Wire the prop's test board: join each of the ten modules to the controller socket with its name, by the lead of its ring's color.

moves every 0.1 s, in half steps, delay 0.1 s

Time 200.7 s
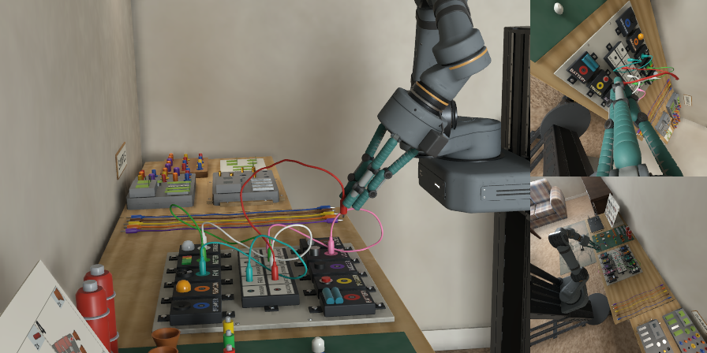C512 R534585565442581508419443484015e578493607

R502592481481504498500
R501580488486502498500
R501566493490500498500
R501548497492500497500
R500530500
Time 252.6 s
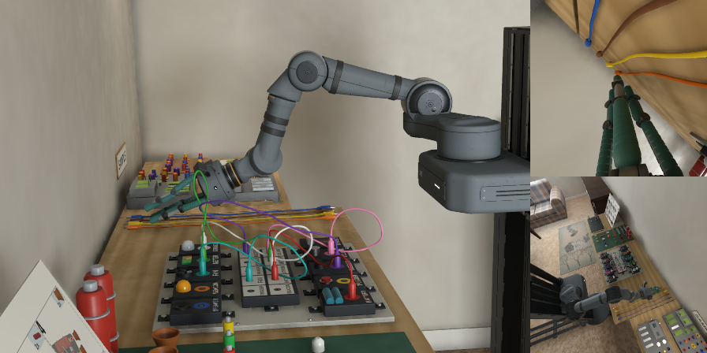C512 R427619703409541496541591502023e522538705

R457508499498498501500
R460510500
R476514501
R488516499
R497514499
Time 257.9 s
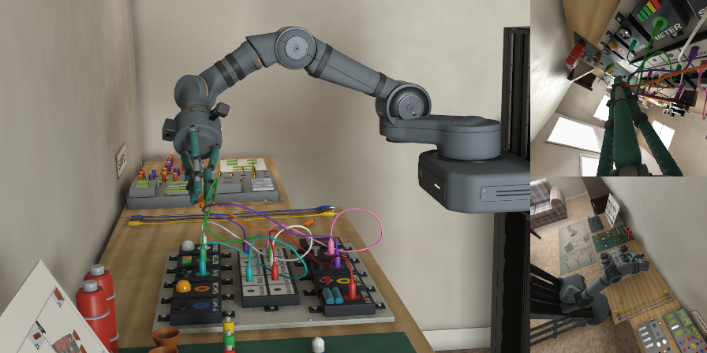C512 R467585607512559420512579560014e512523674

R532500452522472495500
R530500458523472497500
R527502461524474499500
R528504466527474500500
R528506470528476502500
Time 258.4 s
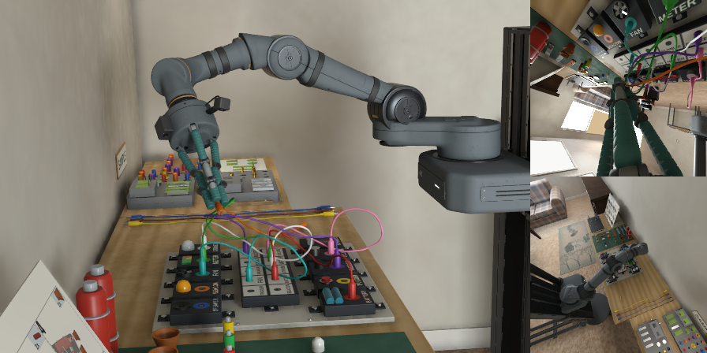C512 R475585595532574440496564577014e507527654

R527508473527476504500
R528506475528478506500
R528506475530478507500
R530506476530478511500
R532510475530480511500
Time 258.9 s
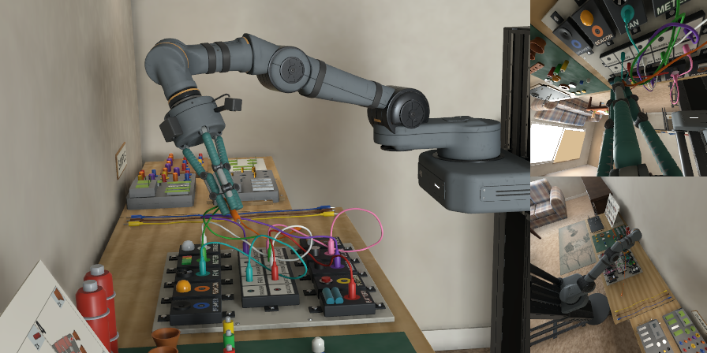C512 R482587587537588470475540588014e509530631

R529508478530482514500
R528508477529484517500
R528508477530484519500
R529506478528484519500
R528506477525486523500
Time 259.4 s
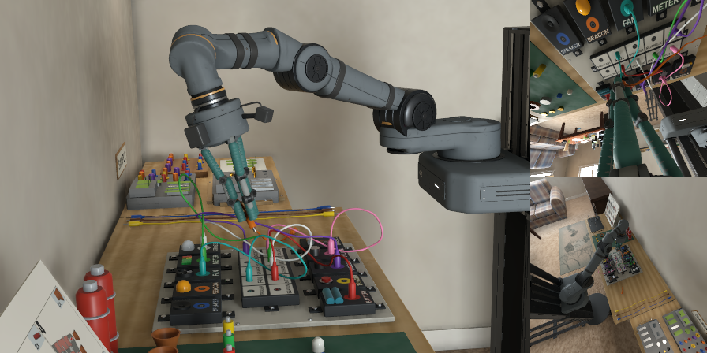C512 R490589581525597501457510590015e520527613

R528508479523488524500
R528514479523488527500
R527524477521490528500
R524540477519490529500e547518469
R520556477518490527500e543536469
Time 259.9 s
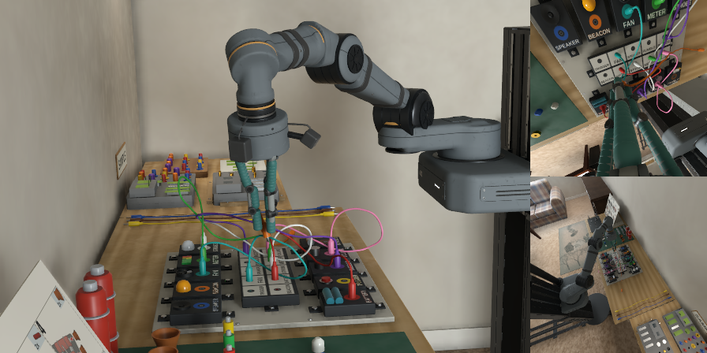C512 R498594574499597524449479584015e534526604

R517562480514492522500
R513558482509494518500
R508542489505496513500
R504528494503498510500
R501514497
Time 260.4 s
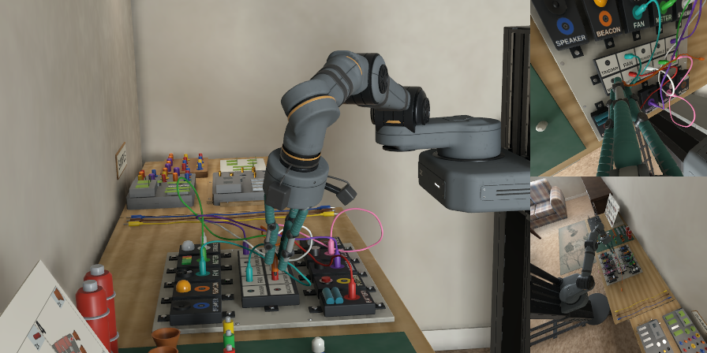C512 R501608570479592533450461577015e541534598

hold
hold
hold
hold
hold
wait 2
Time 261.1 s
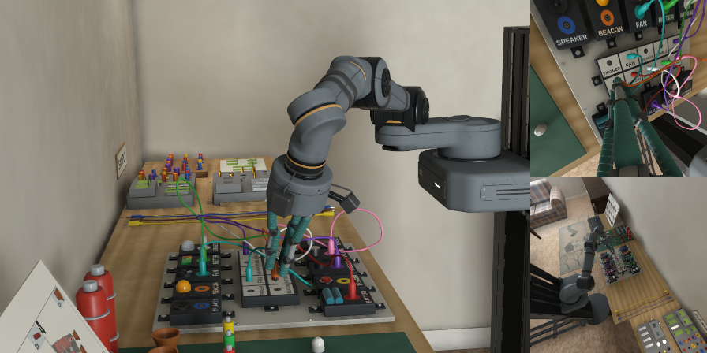C512 R501609570478592534451460577015e541534598

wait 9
R502512499501500502500
R504522498502500504500
R504520498
R502510499
R500508500500500500500
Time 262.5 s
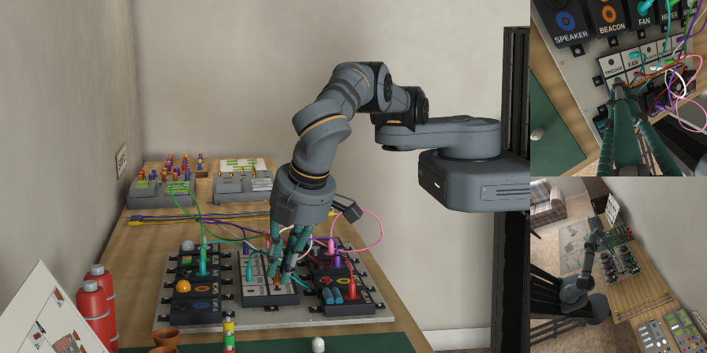C512 R502613569477591534451459577015e542537597

R500510500
R500512500
R501514502
hold
hold
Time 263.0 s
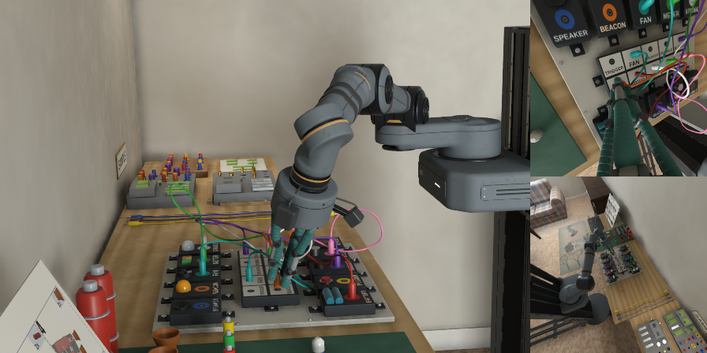C512 R502614569476591535451458577015e542538597

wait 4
R501516502
R501522502
R501524502
R499528503
R499522503
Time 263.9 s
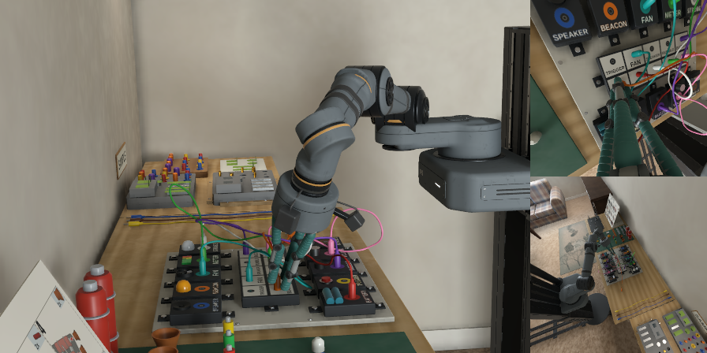C512 R502615569475590535452457577014e542539597

hold
hold
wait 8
R501510502
R501500502
R501498502
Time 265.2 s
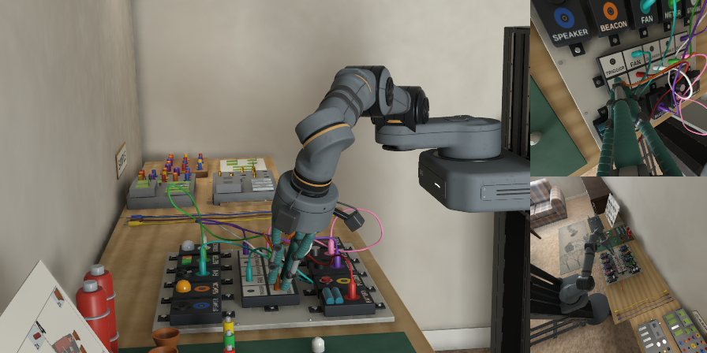C512 R502615569476591535451458577015e542538597

hold
hold
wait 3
R501498502500500500510
R501498502500500500508
hold
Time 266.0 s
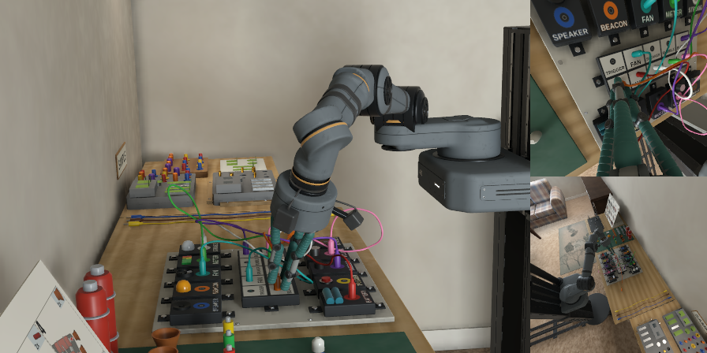C512 R502615569477591534451459577016e542538598

hold
hold
hold
hold
R506476490504496498500
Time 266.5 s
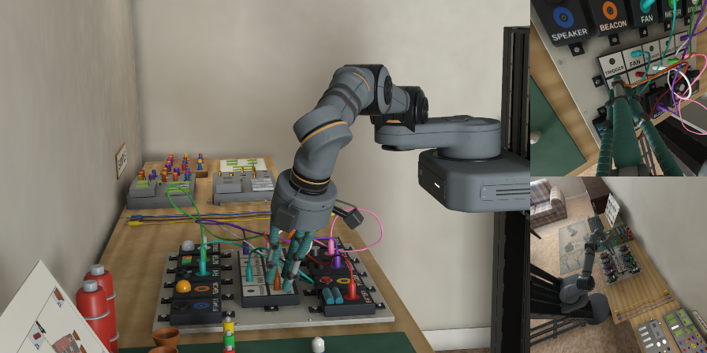C512 R502615570477591534451459577023e542538598

R512448480508494494500
R521426476509488491500
R525414478512484489500
R521422498515478486500
R517442516518474482500
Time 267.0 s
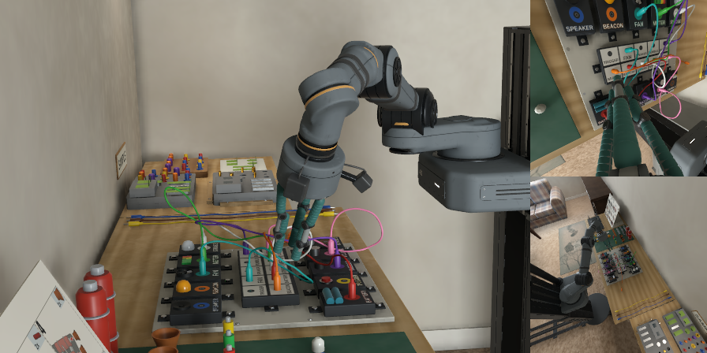C512 R507596565480590540437457565023e546527590

R508466538520474481500
R503486550520474481500
R498496557519474479500
R499500559518474478500
R500500558517476476500e488490524
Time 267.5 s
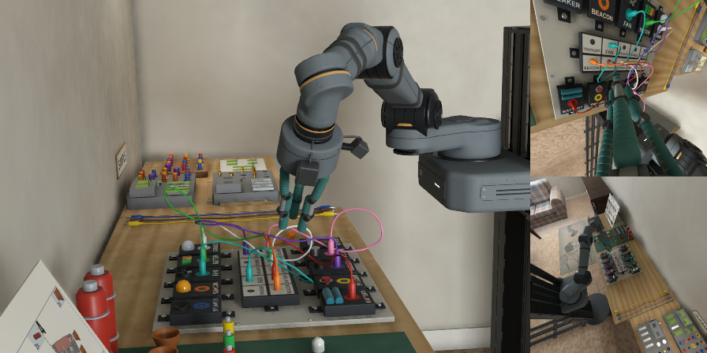C512 R508591579485585550416463539023e545520594

R500500558517476476500e487494522
R498500557515476477500
R499500556514476475500
R499498556513478473500
R499500556513478473500
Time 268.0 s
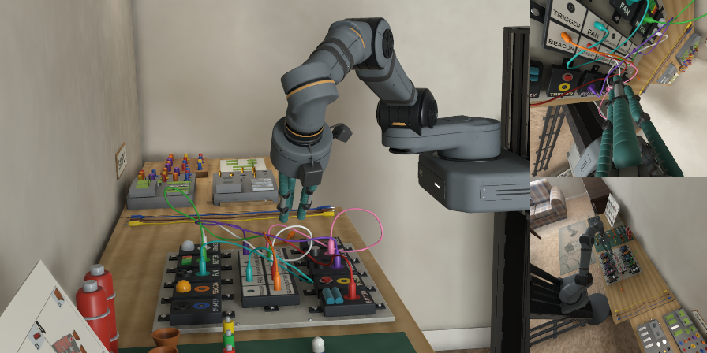C512 R508591594492580559403481513023e542517600

R502502557513478473500
R504502556512478471500
R503502555510478470500
R503504555510478470500
R505506554510480470500
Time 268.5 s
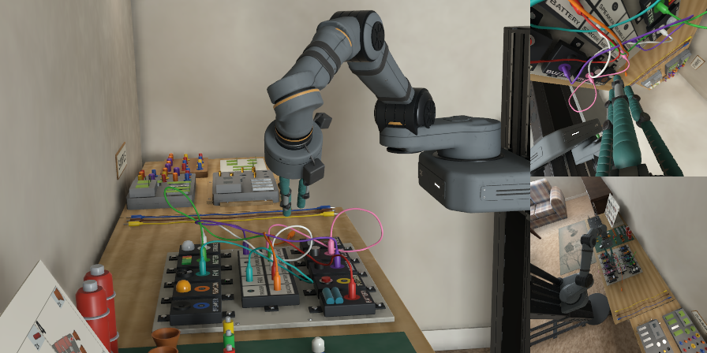C512 R509592610500575566401508491023e539514607

R507506553510480470500
R507508553507480470500
R508510552507480470500
R510510551507482470500
R510512551506482468500
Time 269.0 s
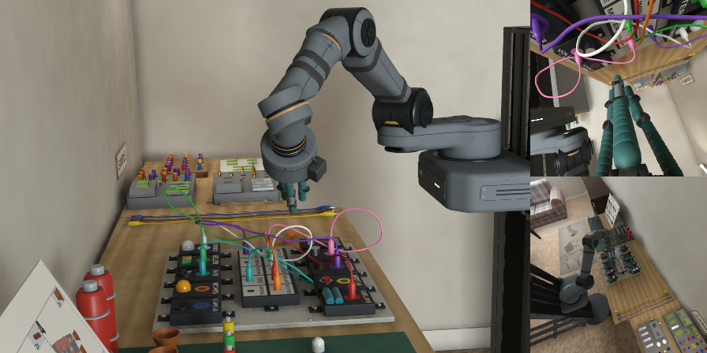C512 R511594625507569572411537474023e536513612

R512512550505482466500
R512512550505482466500
R512514550504484469500
R509514549503484467500
R512514550502484465500
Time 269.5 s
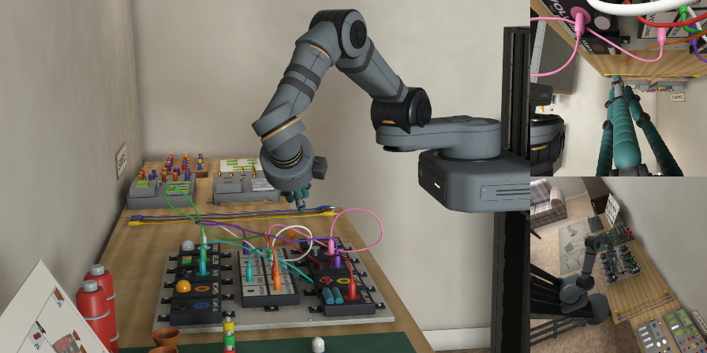C512 R514598639516562577433564462023e531514616

R512514550501486466500
R511516548501486466500
R510520546501486466500
R508530543499486467500
R507538537499488467500e474538511
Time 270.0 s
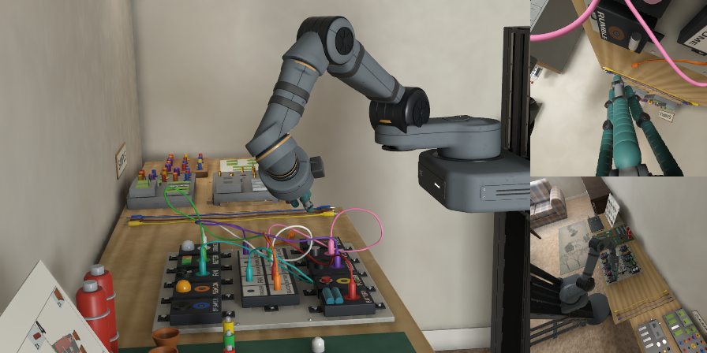C512 R517604652524555580463581455023e526518619

R506540529499490471500e476540506
R506538521498492479500
R505530511497494486500
R502520508498496492500
R500510504500498496500
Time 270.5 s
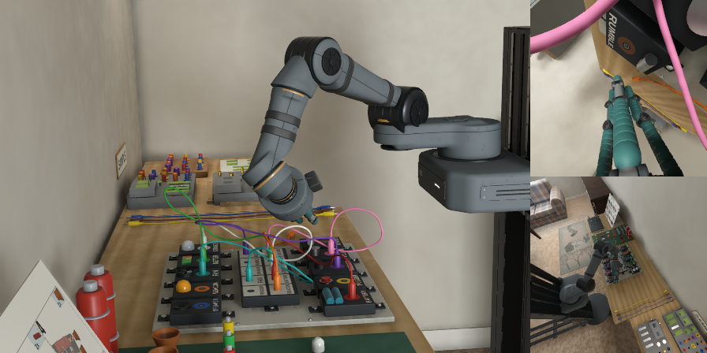C512 R518613657528551582483586453023e521526619

hold
hold
hold
R490504512496500502500
R481508525494500501500
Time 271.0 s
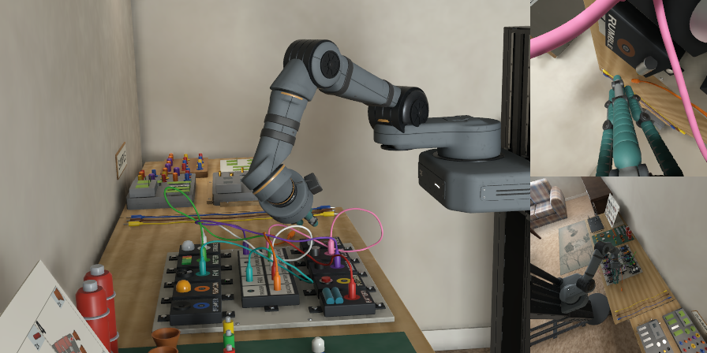C512 R517614658528551581483586452023e520527620

R473512536492498502500
R470516542490498503500
R468516543490498503500
R470518542491498505500
R482524531
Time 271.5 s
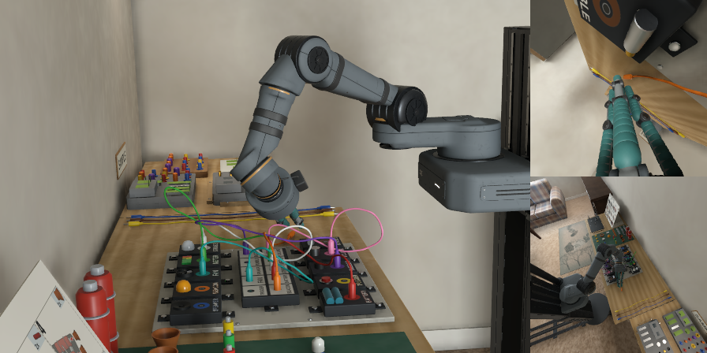C512 R509618669526558577482581445023e516525631

R496528518
R502526508498500501500
R503520505
R502512504
R500508500500498500477
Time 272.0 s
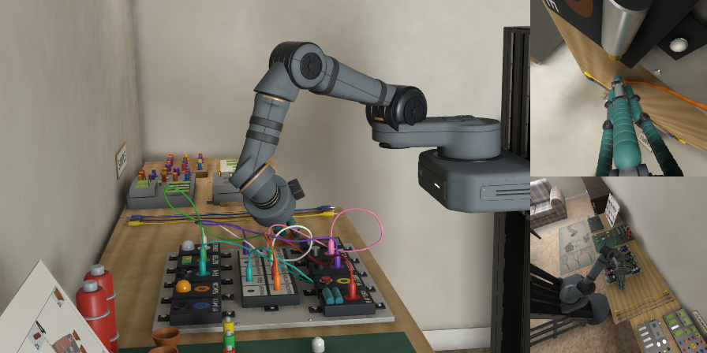C512 R509624673526559576481580444023e514529632

R501506497
R499506498500500500500
R498506501
R498506501
hold
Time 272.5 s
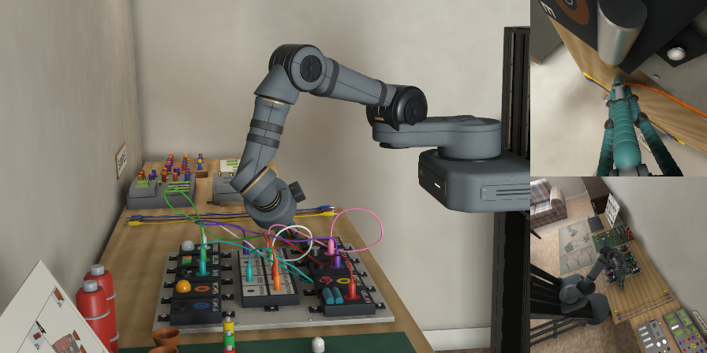C512 R509624672525559577482581444015e514530632

hold
R498506501
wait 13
R497476499497502504500
R497442495497504508500
R498414487497506513500
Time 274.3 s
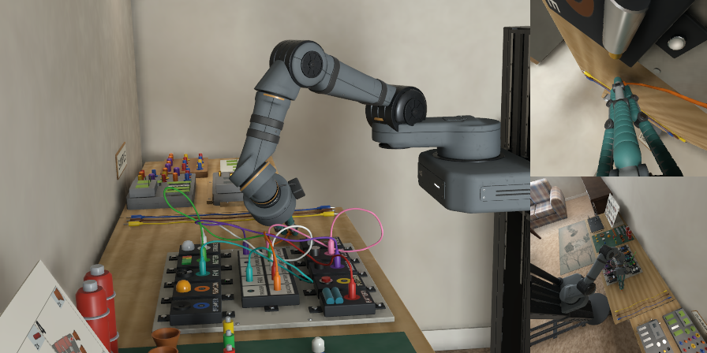C512 R509619672525561575478579443015e516523634

R495404480499506516500
R489404470500510522500
R484410459498514528500
R482426451498514530500
R478444444497516533500
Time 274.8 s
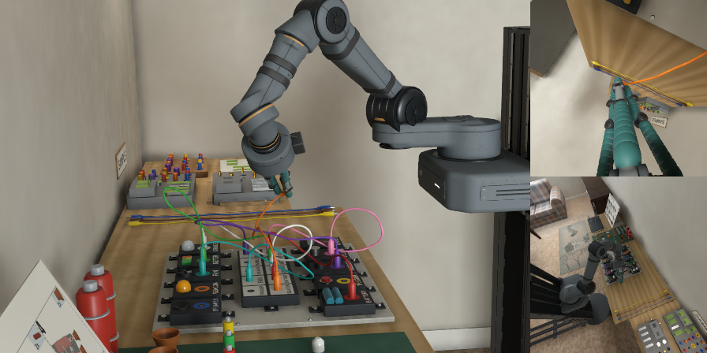C512 R506594662516569571455569443015e529505637

R476456440497516533500
R476464440494518532500
R475468438492518533500
R475468441492518533500
R476468440492518533500
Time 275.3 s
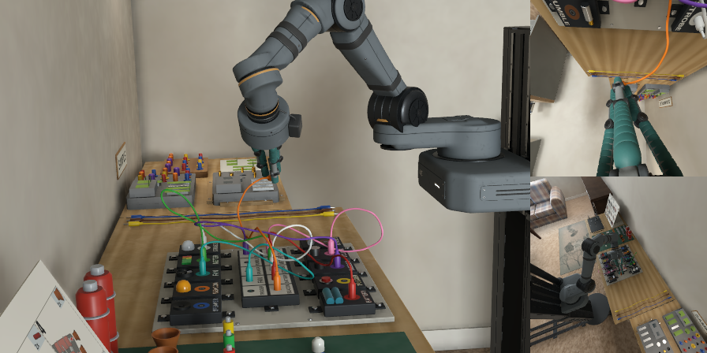C512 R499583646505576564427547450015e535501633

R474470439489516532500
R474472439489518532500
R475474438489518530500
R475478438489518530500
R474480439489518530500e504508482
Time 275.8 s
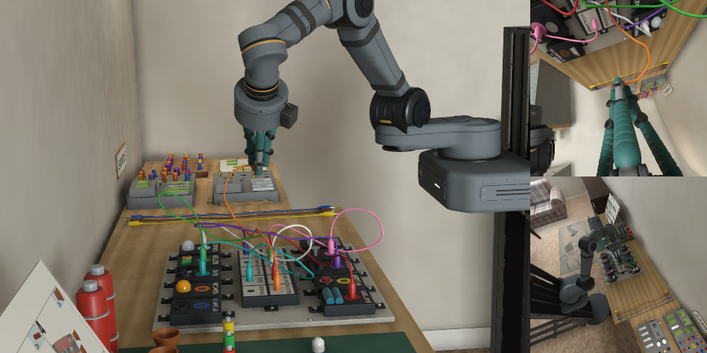C512 R492576629492582556410517461015e538500628

R474482439488518529500
R474486439486518530500
R475488437484520531500
R474490435483520529500
R472492436483518529500
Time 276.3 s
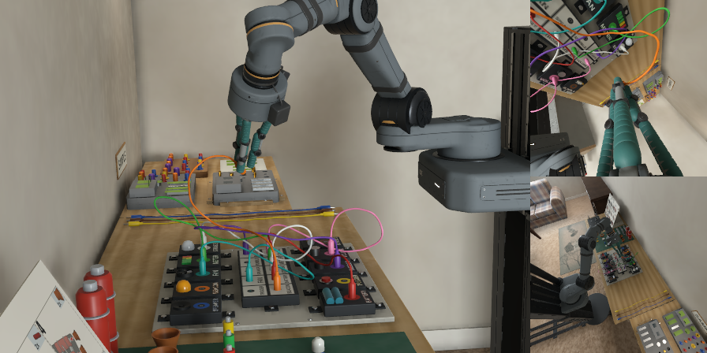C512 R485572611478585548403487479015e539503621

R470496437483518529500
R471496434482518527500
R472498436482520527500
R472506436481520528500
R473514438480518526500
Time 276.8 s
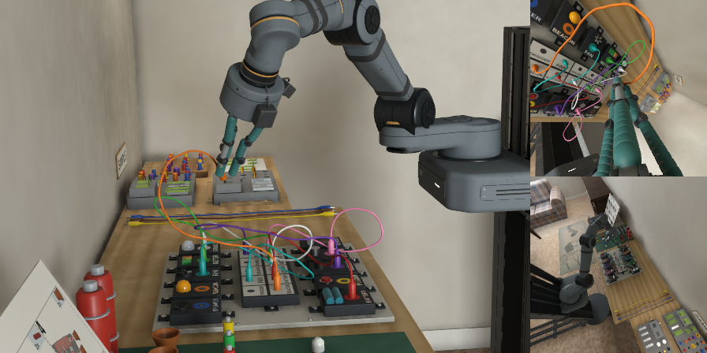C512 R477571594465585539408461503015e538508612

R474532439480518526500
R474550444479518524500
R477572451480516522500e492544488
R482590460481514521500e495550494
R486598471484510517500e494554496
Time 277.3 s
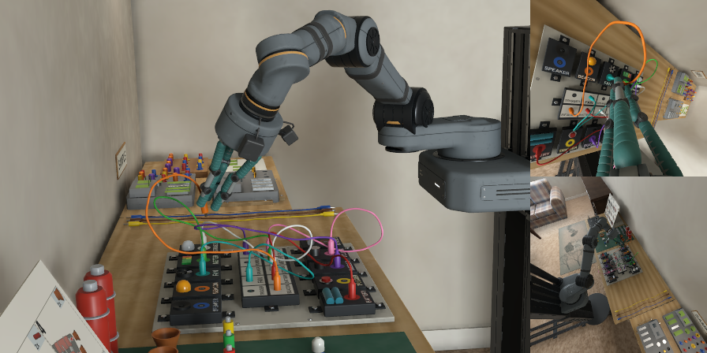C512 R471587579452582531421444526015e537520605

R492596479486508512500
R494584488488506508500
R496568493492504506500
R498548496495502503500
R499532498496500502500
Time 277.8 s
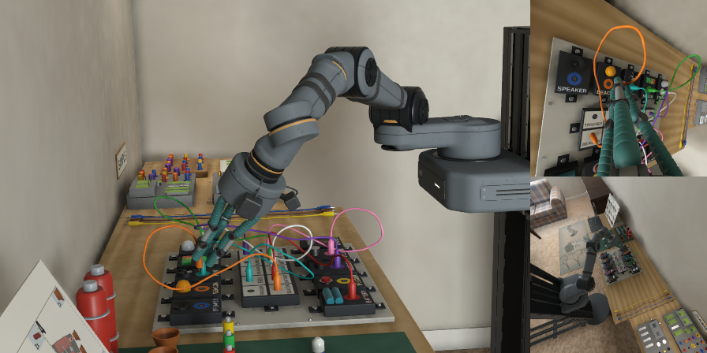C512 R469608575447580528428441536015e536531604

R500516500
hold
hold
hold
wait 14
R503504496497500504500
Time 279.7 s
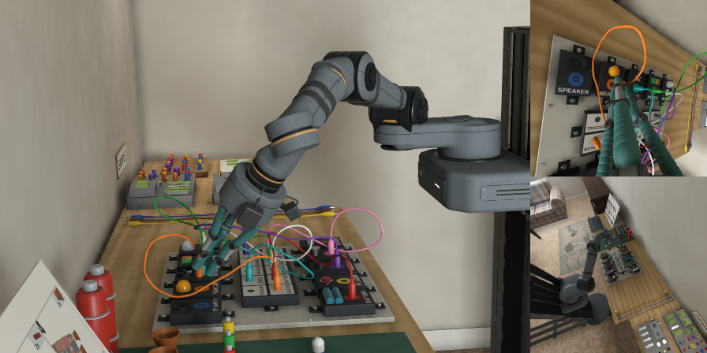C512 R469610575447581527428441536015e536532604

R506506495495500507500
R505510497
R503512501498500501500
R500512500
R500510500
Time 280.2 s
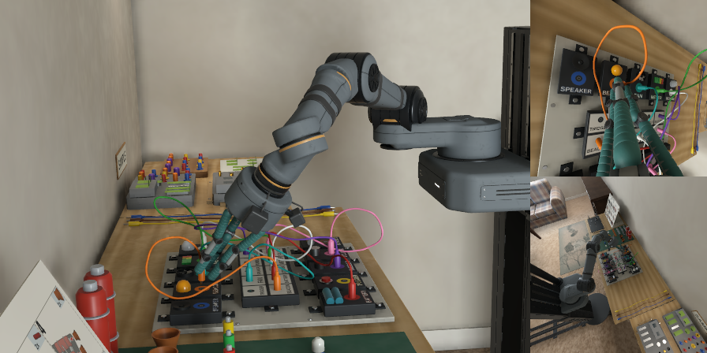C512 R470612575444579525430439538015e537533605

R500508500
R498510501
R498510501
R501512502
hold
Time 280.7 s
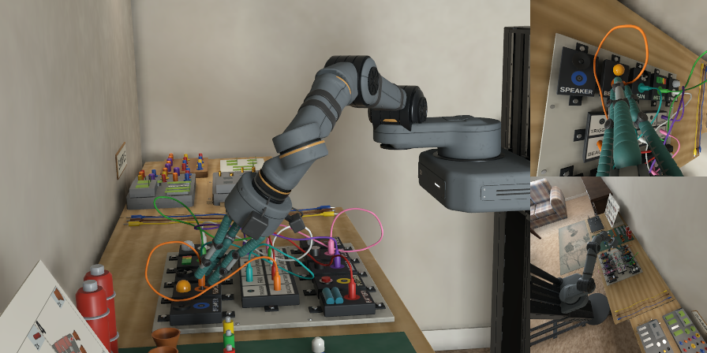C512 R470614575444579525431439538015e537534605

R500512500
hold
hold
hold
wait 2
R498508501495500489500
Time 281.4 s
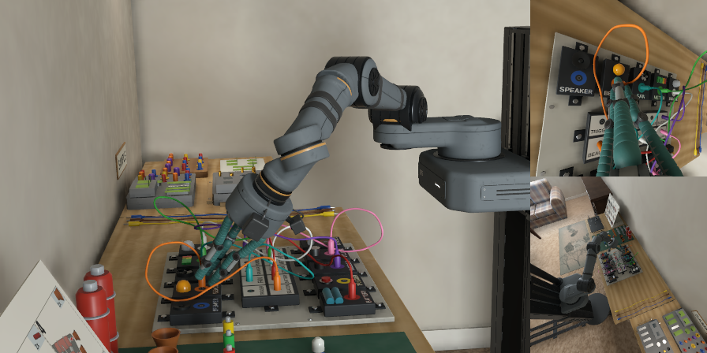C512 R470614575444579525431439538015e537535605

R498508501490500480500
R499506503488500477500
R501506502491498478500
R502508499496500488500
R504510498501500502500
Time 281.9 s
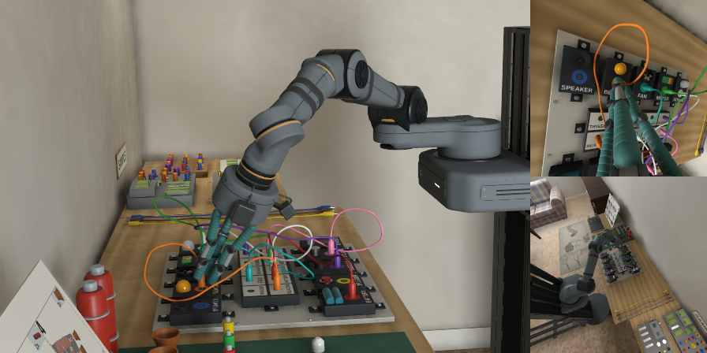C512 R469614575457588518422453542015e532531609

R504516498502500504500
R502522499
R502528499
R502530499
R502526499
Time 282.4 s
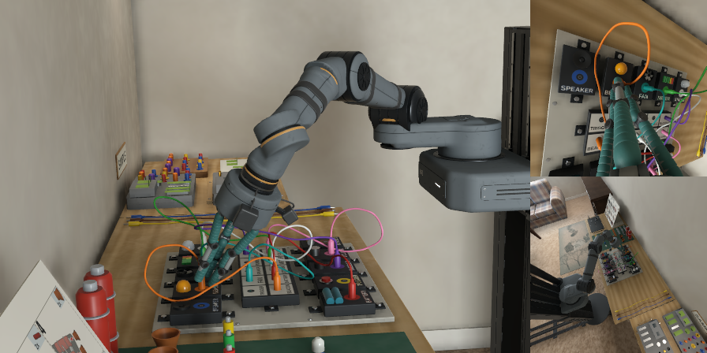C512 R470615575453586519424450542015e533533608

hold
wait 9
R502510499
R500500500
R500496500
hold
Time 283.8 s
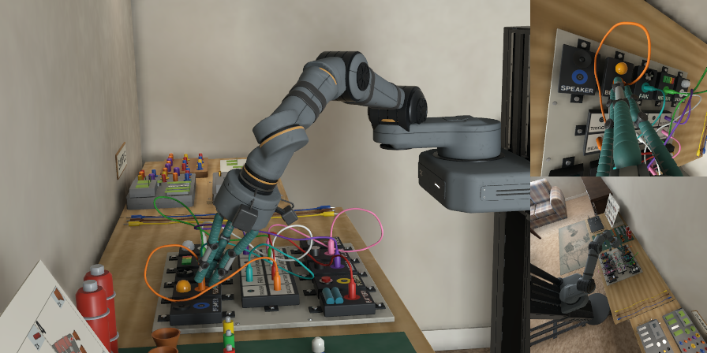C512 R470615575455587519423452542015e533532609

hold
hold
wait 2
R502496499500500500510
R502496499500500500508
hold
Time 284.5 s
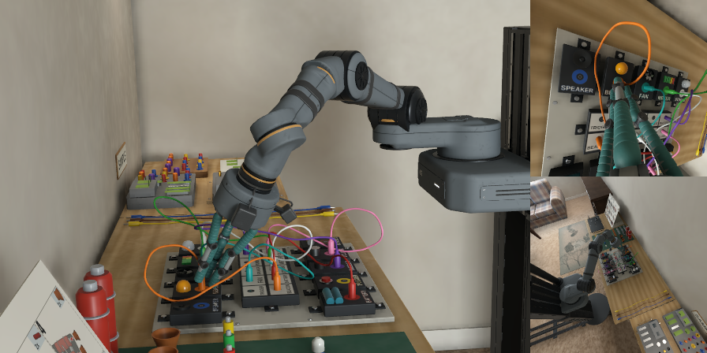C512 R470615575456588518423452542019e533532609

R501502502
hold
hold
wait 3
R500502500
hold
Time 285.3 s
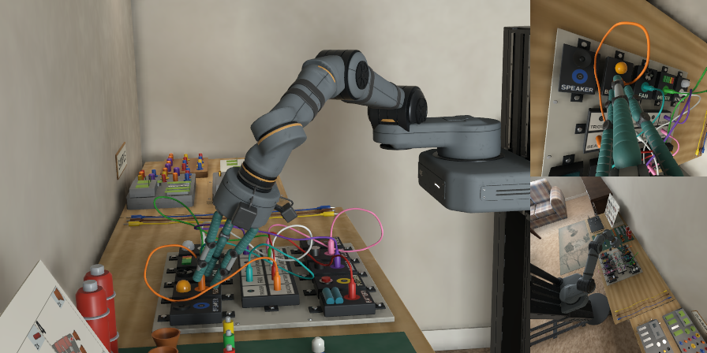C512 R470615575456588519423452542023e533532609

hold
hold
R513476495504502495500
R526450489506506490500
R534428487500510487500
